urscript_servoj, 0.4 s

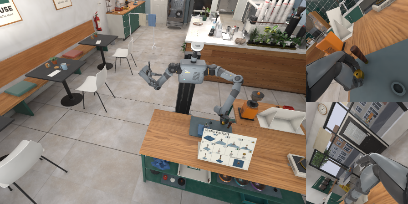R joints 4 31 57 119 -86 81 -118, 418 -364 515, 42 91 1, 90 -42 -10, 96, tips 17 -13 122, 29 106 123, 6 107 125, -18 107 121. L joints 81 65 -111 89 -106 81 -33, 491 362 52, 1 1 -100, 20 -98 -1, 28, tips 17 -25 123, 26 -70 125, 6 -70 125, -13 -42 57. Torso joints 680. Base. Camera 1649 -282 1315, -74 -8 -67, -11 99 0
servoj([0.0740, 0.5391, 0.9920, 2.0739, -1.5003, 1.4093, -2.0562]) # right
rq_move(0) # right
set_thumb([0.017, -0.013, 0.122]) # right
set_index([0.029, 0.106, 0.123]) # right
set_middle([0.006, 0.107, 0.125]) # right
set_ring([-0.018, 0.107, 0.121]) # right
servoj([1.4105, 1.1399, -1.9348, 1.5472, -1.8480, 1.4115, -0.5739]) # left
rq_move(181) # left
set_thumb([0.017, -0.025, 0.123]) # left
set_index([0.026, -0.070, 0.125]) # left
set_middle([0.006, -0.070, 0.125]) # left
set_ring([-0.013, -0.042, 0.057]) # left
set_torso([0.680])
set_base([0.000, 0.000, 0.0000])

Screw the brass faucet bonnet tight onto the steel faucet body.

servoj([0.0750, 0.5414, 0.9931, 2.0735, -1.4996, 1.4099, -2.0541]) # right
servoj([1.5262, 1.0640, -1.8897, 1.5655, -1.8039, 1.5114, -0.6288]) # left
rq_move(219) # left
set_thumb([0.017, -0.034, 0.122]) # left
set_index([0.026, -0.066, 0.124]) # left
set_middle([0.006, -0.065, 0.123]) # left
set_base([0.000, 0.000, -0.0003])
